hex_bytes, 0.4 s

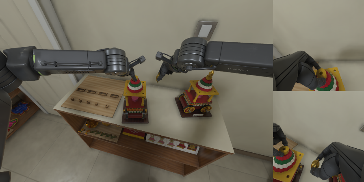R 102 308 395, -34 94 7, 21 0 98, 9, tips 14 23 104, 14 51 106, 5 38 53, -8 36 47, -18 35 42. L -10 331 422, 41 90 15, 29 2 -96, 11, tips 12 -22 104, 13 -54 106, 6 -38 52, -8 -36 47, -18 -35 43. Base. Head 0 45. Camera 606, 0 71 70, 100 0 0

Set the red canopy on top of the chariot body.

800800800800800800FFF8008008008008008008008008008008008008008008007EA80982D800800800FFF800800800800800800800800800800800800800800800800800800800800
